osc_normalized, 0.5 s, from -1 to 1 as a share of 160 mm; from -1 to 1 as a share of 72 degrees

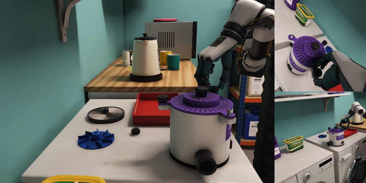R 415 -332 171, 1 1 -100, 66 -75 0, 31, tips 15 24 124, 24 70 125, 6 70 125, -10 40 66, -22 39 59. Base. Camera 1108 -275 354, -88 -38 -28, -38 92 -3

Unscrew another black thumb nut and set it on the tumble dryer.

[0.005, 0.003, 0.000, 0.000, 0.000, -0.252, 0.55, 0.000, 0.005, 0.001, 0.002, -0.041, 0.000, -0.006, -0.013, 0.001, 0.000, 0.000, 0.000, 0.000, 0.000, 0.000, 0.000, 0.000, 0.000]
